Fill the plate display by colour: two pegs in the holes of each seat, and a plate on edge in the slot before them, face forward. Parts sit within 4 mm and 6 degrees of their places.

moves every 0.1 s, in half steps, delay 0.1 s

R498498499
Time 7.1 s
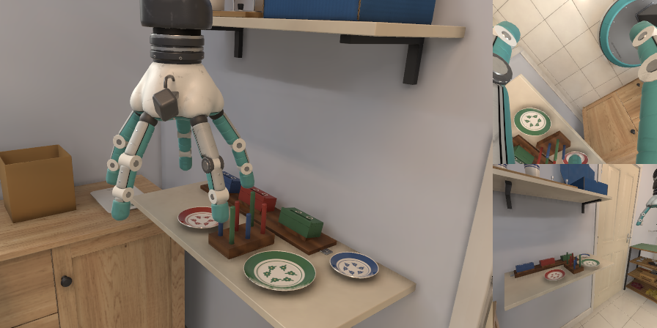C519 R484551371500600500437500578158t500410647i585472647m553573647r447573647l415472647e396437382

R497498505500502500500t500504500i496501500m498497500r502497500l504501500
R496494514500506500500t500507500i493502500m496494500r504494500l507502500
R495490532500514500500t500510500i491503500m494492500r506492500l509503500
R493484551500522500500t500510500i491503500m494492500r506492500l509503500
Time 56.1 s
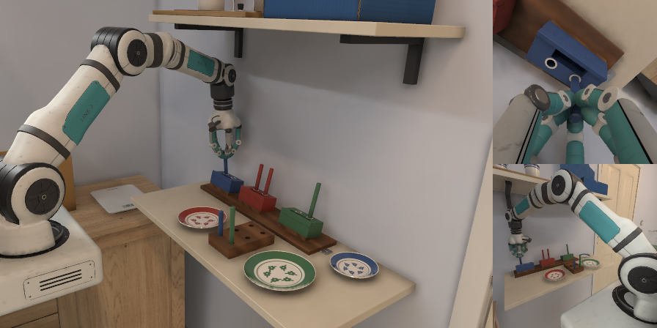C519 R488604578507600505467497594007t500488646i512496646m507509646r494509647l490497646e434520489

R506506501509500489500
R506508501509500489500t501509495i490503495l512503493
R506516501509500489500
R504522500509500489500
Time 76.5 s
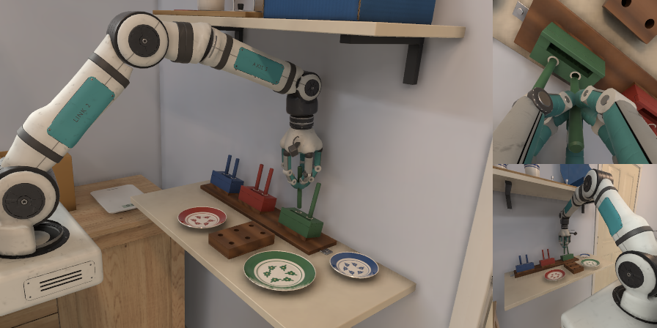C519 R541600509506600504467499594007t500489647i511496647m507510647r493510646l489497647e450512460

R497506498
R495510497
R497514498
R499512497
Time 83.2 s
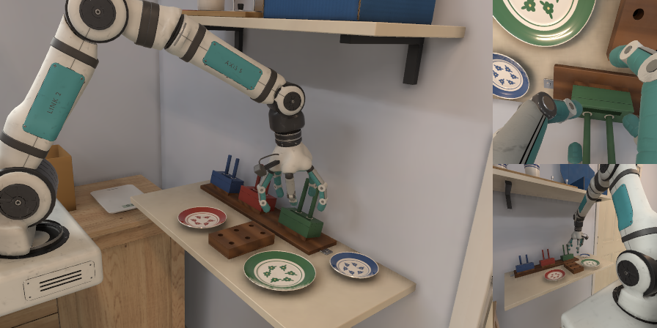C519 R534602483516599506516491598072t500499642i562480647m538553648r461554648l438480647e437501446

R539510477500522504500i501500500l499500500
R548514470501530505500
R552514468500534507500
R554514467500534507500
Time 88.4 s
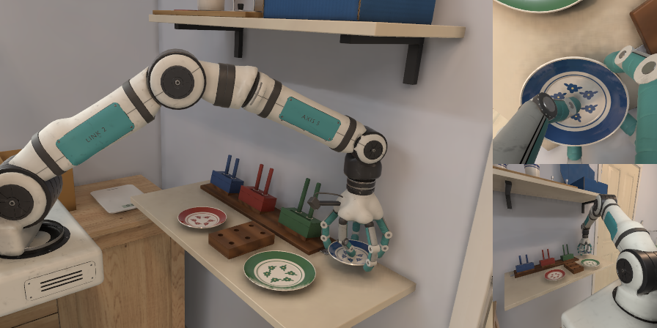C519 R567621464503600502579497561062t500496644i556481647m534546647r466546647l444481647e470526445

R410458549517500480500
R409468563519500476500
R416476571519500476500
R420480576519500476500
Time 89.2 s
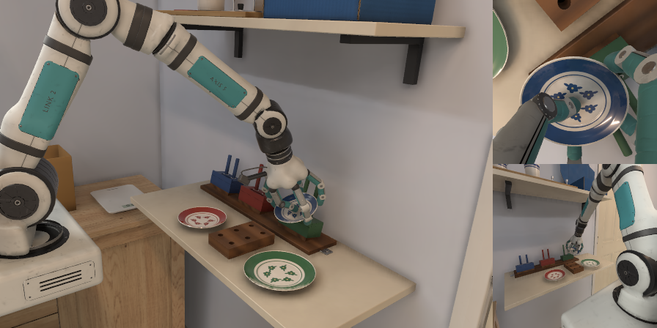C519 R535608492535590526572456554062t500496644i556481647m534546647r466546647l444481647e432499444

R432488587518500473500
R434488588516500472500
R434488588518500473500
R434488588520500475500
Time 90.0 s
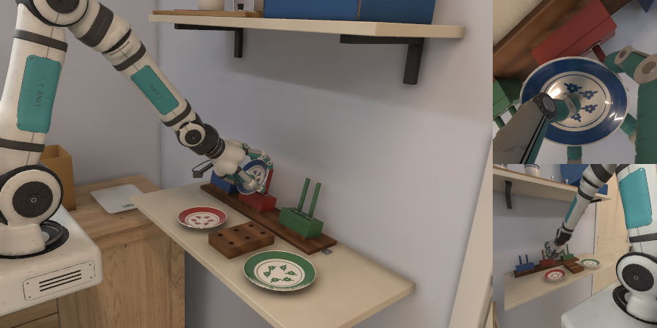C519 R508604531564560548548420535062t500496644i556481647m534546647r466546647l444481647e417495449

R434488588523498474500
R435488590521500473500
R438490589520500475500
R444492587520498475500
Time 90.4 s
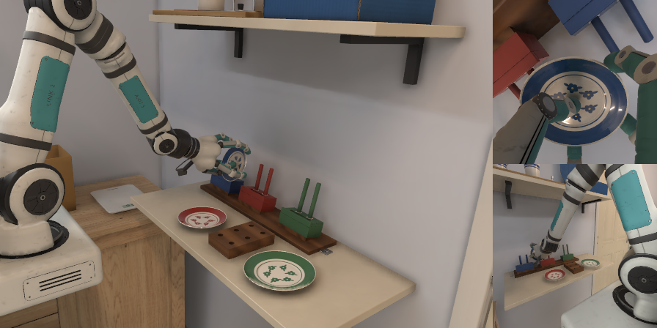C519 R494601551573539556532408522062t500496644i556481647m534546647r466546647l444481647e416498460

R469500584515500479500
R499508576512500484500
R518510552506500490500
R521508527503500495500
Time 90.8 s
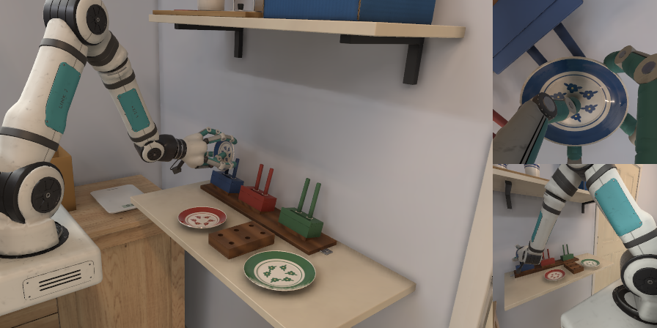C519 R487601568577522559518403513062t500496644i556481647m534546647r466546647l444481647e418505476

R512502507
hold
R499496497
hold
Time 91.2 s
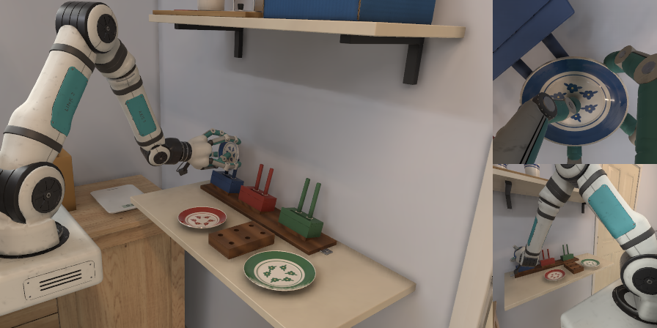C519 R490602574578518560515402511062t500496644i556481647m534546647r466546647l444481647e419508480

hold
hold
R500498496
R501498494
hold
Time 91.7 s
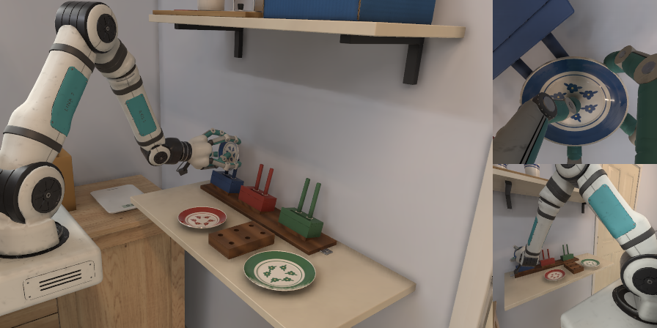C519 R490602574578518560515402511062t500496644i556481647m534546647r466546647l444481647e420508480

hold
hold
R501504498499502497500
R501510498
R499516497
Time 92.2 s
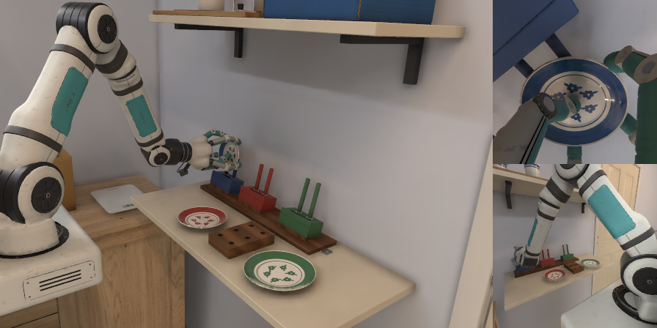C519 R491603573579518559514402511062t500496644i556481647m534546647r466546647l444481647e420509481

R498518496
R496518495
R496514495499500502500
R499510495497498505500
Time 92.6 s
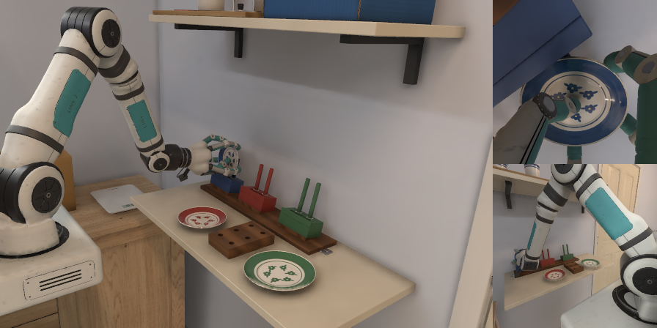C519 R490607573579518559514402511062t500496644i556481647m534546647r466546647l444481647e421511483

R500506496495498509500
R500502496495498509500
R499500497494498506500
Rt500501499m498499499r502499499
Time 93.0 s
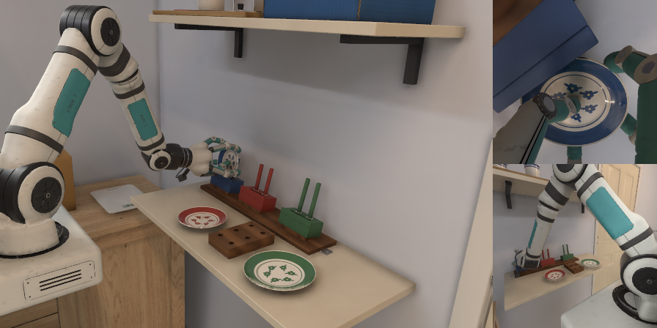C519 R490609573577523559518403514062t500496644i556481647m534546647r466546647l444481647e421510482

R499500497499498502500
Rr503498499
Rt500499501i494501500m498496499r504496499
Rt500497502i507498500m505506500r496506500l493498500
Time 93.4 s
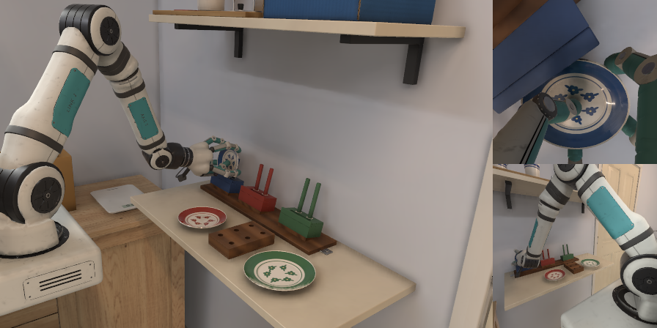C519 R490609573576525560520403516062t500498643i555483647m533547647r467547646l444482647e421510482

Rt500496503m504506500
Rt500495503i507498500m504506500r495506500l493497500
Rt500499500i507498499m504506499r495506499l493497499
Rt500502499i507498500m504506500r496505500l493498500
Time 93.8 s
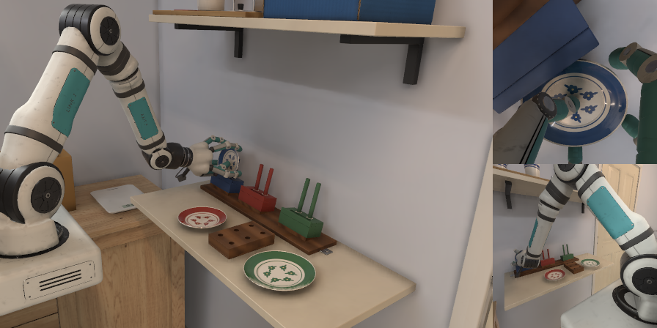C519 R490609573576525560520403516073t500495645i562481647m537552646r462552646l437480648e421509482

Rt500503498
Ri504498500m503503500r498503500l496499500
Ri505498499m503503500r498503500l495498499
Rr498503500l495498499
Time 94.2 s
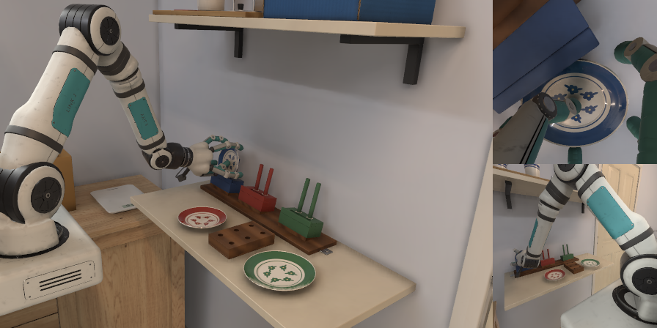C519 R490609573576525560520403516080t500497643i568478647m541557646r459557646l431478647e421509482

Ri504498500m502502500r498502500
Rm502502500r498502500l497499500
Ri502499500r498502500l498499500
Ri503499500m501502500l498499500
R498496496i505499500m503504500r497504500l496499500
R490494489i504499500m503504500r497504500l497499500
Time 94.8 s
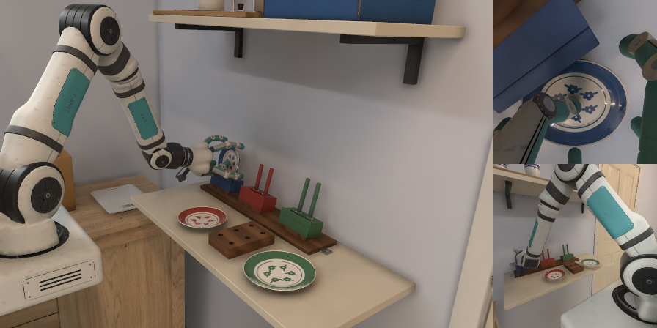C519 R490609573576525560520403516086t500497643i575476647m544561647r456561647l425476647e421509482

R479492481501500503500m503504500r497504500
R462488466501498505500m502503500r498503500
R451484453500494512500
R458486449499492521500
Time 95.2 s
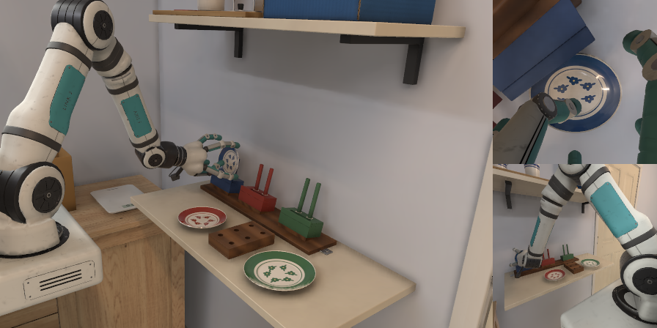C519 R484608568575527561522404516094t500498643i578475647m548566647r452566647l422475647e418507478

R472490453497492528500
R485494459495490532500
R492496463493490535500
R497500461490490536500
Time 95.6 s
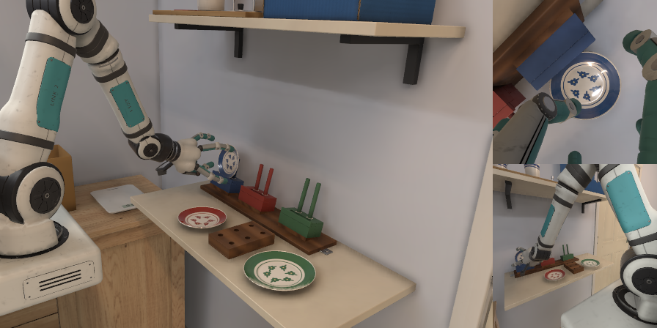C519 R478607559563543565540411520095t500498643i578475647m548566647r452566647l422475647e414499464

R498500460487490534500
R500500453483494532500
R499500451477496531500
R500502449474496529500
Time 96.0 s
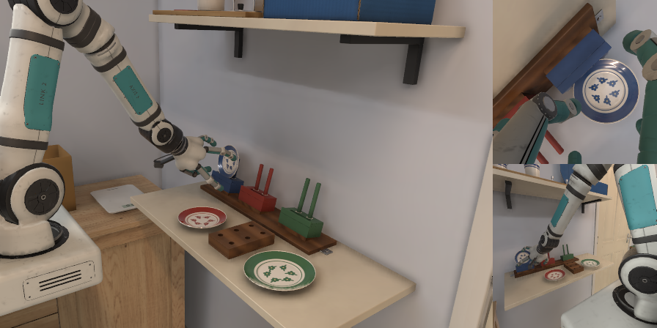C519 R477608550546564562559426532095t500498643i578475647m548566647r452566647l422475647e412495452

R502502450474496529500
R503504448474496529500
R503504448475496527500
R503506448471498525500
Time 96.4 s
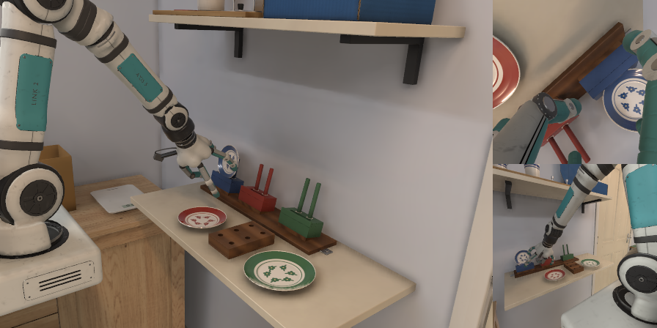C519 R477609540529582549571447546095t500498643i578475647m548566647r452566647l422475647e411494446

R502506450467498520500
R501504452464500514500
R500504453463502511500
R501504454462502510500
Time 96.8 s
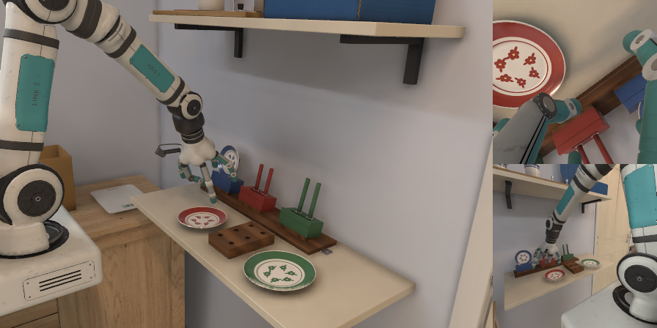C519 R477611530518593531576467555095t500498643i578475647m548566647r452566647l422475647e412494446

R501504454462500513500
R500512456471500518500
R500518461479500520500
R500524472486500515500
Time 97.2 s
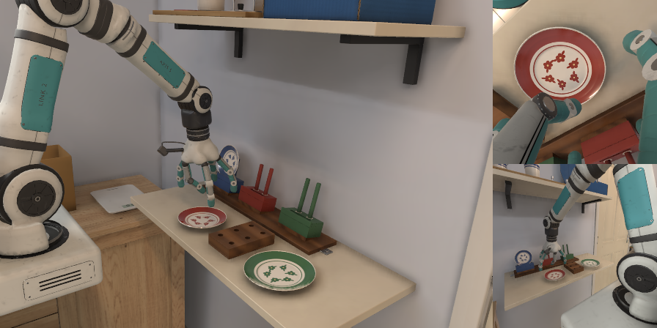C519 R477613519507600505579492561095t500498643i578475647m548566647r452566647l422475647e416495450

R501524487492500509500
R500516493
hold
hold
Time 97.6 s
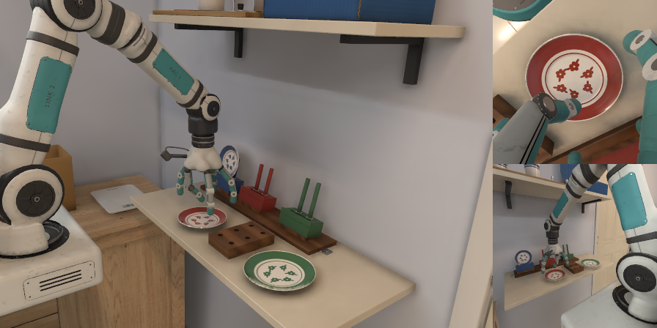C519 R477617517500600499579500561095t500498643i578475647m548566647r452566647l422475647e420497454

hold
R501512498
R501528498
R500546496502500501500
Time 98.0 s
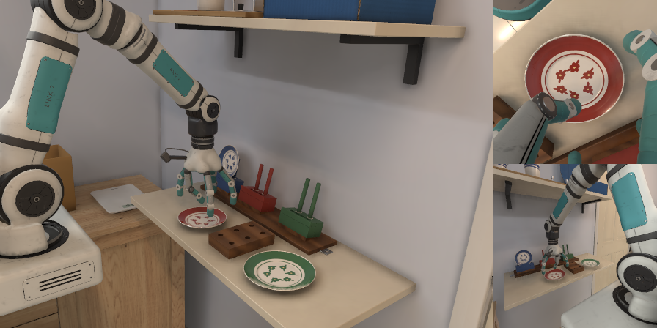C519 R477619517501600500579500561095t500498643i578475647m548566647r452566647l422475647e421497455

R500554496
R499548497
R499534497
R499518497
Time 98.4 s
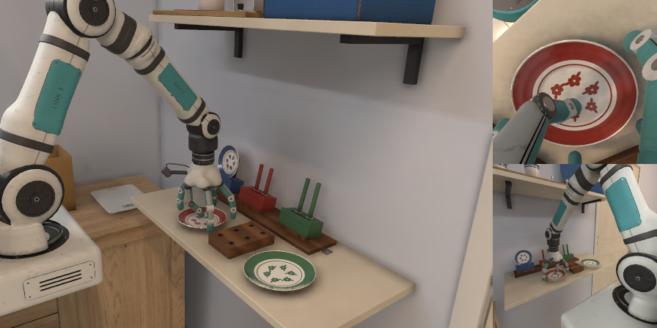C519 R477630517500600500579500561095t500498643i578475647m548566647r452566647l422475647e425500459

hold
hold
Ri496501501m497496501r503496501l505501501
Ri491503502m496495501r504495501l509503502
Rl509503502
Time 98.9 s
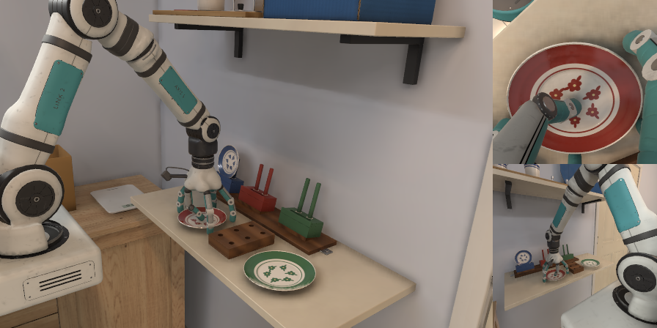C519 R477631516500600500579500561094t500498643i577475647m548566647r452565647l423475647e426500460

Ri493502501m497496500r503496500l507502501
Ri495501500m498497500r502497500l505501500
Rm498497500r502497500l504501500
Ri495501500m498497500r502497500l504501500
Rt500499501i493502500m498497500r502497500l505502500
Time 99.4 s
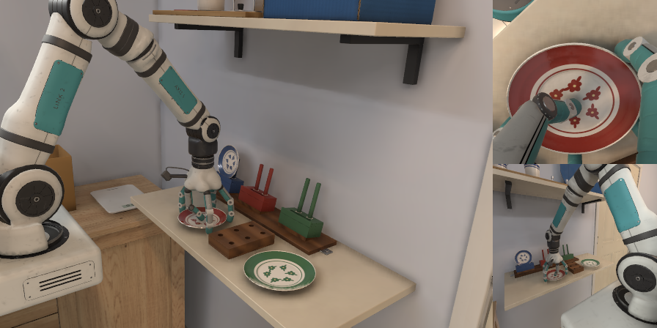C519 R477631517500600500579500561082t500498643i568478648m542559647r458558647l433478648e426500460

Rt500497502
Rt500496503m498496500r502497500
Rt500495504m497496500r503496500l505501500
Rt500494504i494502501m497495500
R499496497
R499486497t500499499m497496500
R499472497501500498500m496496500r503496500
R504448500504500493500t500499499m496495500r504496500
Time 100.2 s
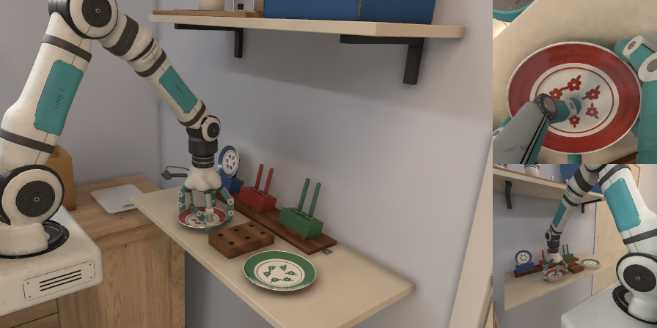C519 R477630517500600500579500561080t500497644i569477648m542557647r458557647l433477648e425500460

R510434503510500487500t500498501m495495500
R517438507517500482500t500499501m494494500r505496500l505503500
R523452509524500479500t500500501m493493500r506495500
R526466511528502480500
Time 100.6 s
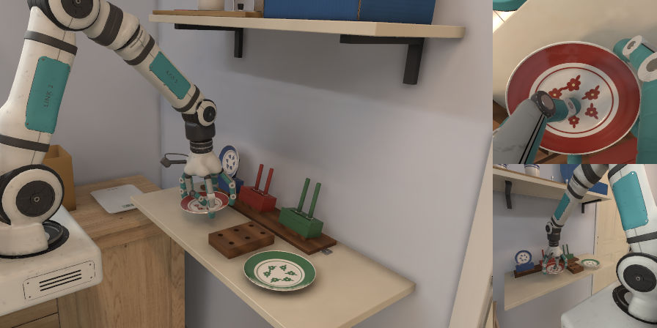C519 R479619518508599507579489561079t500496643i568476648m541556646r459556647l432477647e419496452

R527472514531502479500t500501500m499498500r502499500
R527476514532500477500t500500501m498498501r502498501
R527476514531500474500t500499502m497497501r503497501
R525478513528502472500t500498502m495495501r505495501
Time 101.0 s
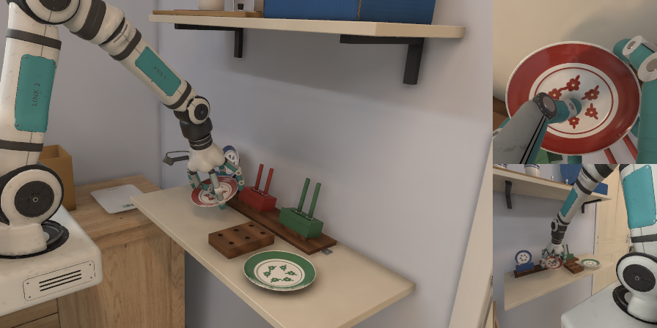C519 R485613522524593528575464555078t500498643i568477648m541556646r459556646l432478647e413494445

R524478514526502471500t500496503m494493501r506494501
R526478515525502470500t500494503m493493501r507493501
R527480514523502469500
R526480515524502468500
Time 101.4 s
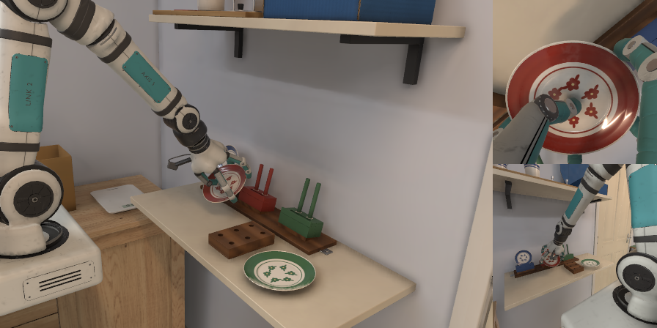C519 R491608526542579545566439544077t500497644i569476648m541555647r460555647l432477647e410493442

R526478515524502468500
R527480514523504469500
R527480514521504468500
R527482514518504466500
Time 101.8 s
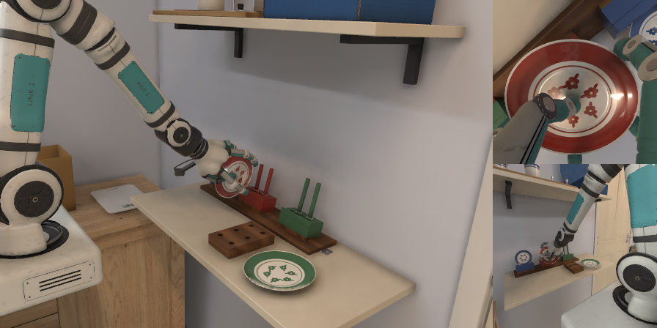C519 R498603530559558556550419532076t500496644i569476648m540555647r460554647l432476647e412493444

R529482515516506465500
R529484517515506467500
R534488520515506467500
R542494527515504471500
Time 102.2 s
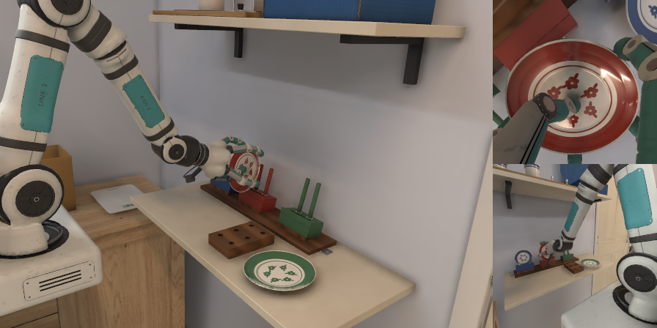C519 R504599534573536559530407520076t500496645i569476648m540554647r461554647l432476647e418496451

R549500531513502478500
R542502527510500487500
R529504517506500494500
R514500508
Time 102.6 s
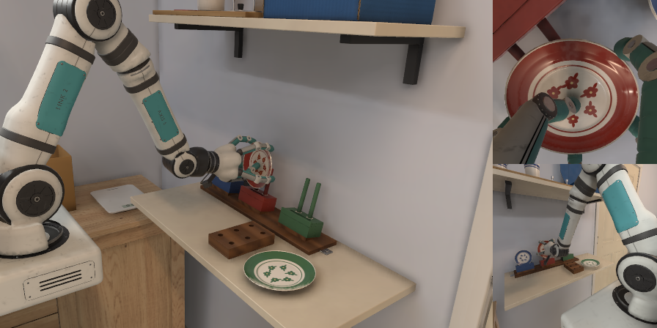C519 R514599541578518560514402511076t500496645i569476648m540554647r461554647l432476647e428502462

hold
R499498497
Rt500503498m499501499r499501499
Rt500503497m500502498r499502498
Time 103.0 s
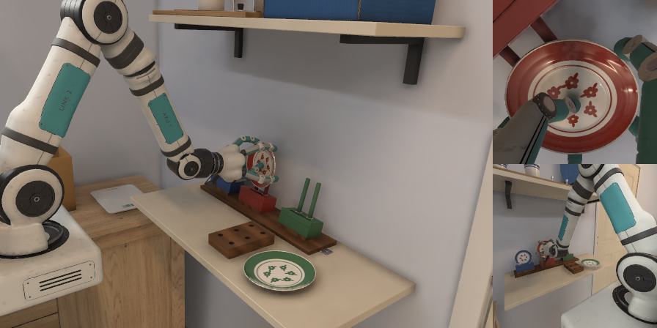C519 R515599542578517560513401510076t500496645i569476648m540554647r461554647l432476647e429503464

Rm500503498r498502498
R499500497499498502500
R499504497498494503500t500499501i493502501m499498500r501498500l506502501
R500510496497492505500m498495501r502496502
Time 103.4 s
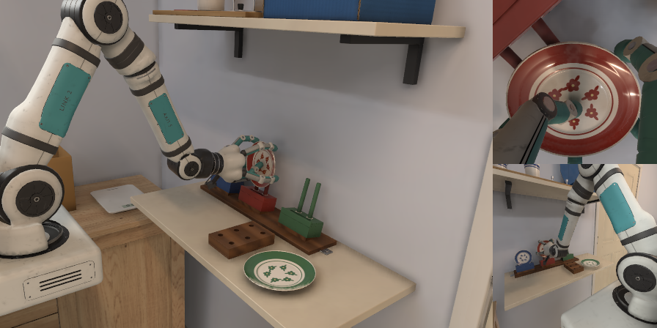C519 R515600542578517560514402510079t500499642i569478648m541558645r459557645l432478647e429503464

R499514495
R497516493
R496516495499500502500
R498514496498500503500t500499501m499499501r502499500
